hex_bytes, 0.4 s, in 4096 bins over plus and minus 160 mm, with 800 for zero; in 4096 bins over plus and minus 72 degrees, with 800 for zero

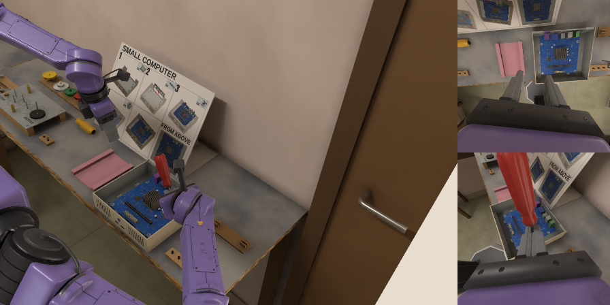R -80 816 761, -32 59 74, 87 -13 47, 4. L -257 739 907, 15 98 13, 56 2 -83, 44. Base. Camera 974, 5 66 75, 100 -8 0

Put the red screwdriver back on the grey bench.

5EBBCD8BC85B5576DAFEE7BD40699784093570788F800800800
